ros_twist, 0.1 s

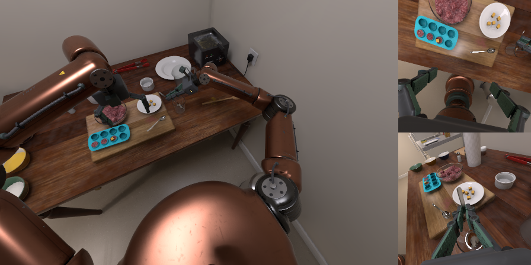R 755 -132 129, 32 75 -59, 92 -39 0, 9. L 595 75 265, 0 0 -100, 0 -100 0, 138. Camera 167 -29 758, 43 -21 -88, -44 -90 0

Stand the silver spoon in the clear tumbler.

right_twist: {linear: {x: 0.000, y: -0.005, z: -0.015}, angular: {x: 0.00, y: 0.00, z: 0.00}}
right_gripper: {position: 0.000}
left_twist: {linear: {x: 0.000, y: 0.000, z: 0.000}, angular: {x: 0.00, y: 0.00, z: 0.00}}
left_gripper: {position: 0.138}
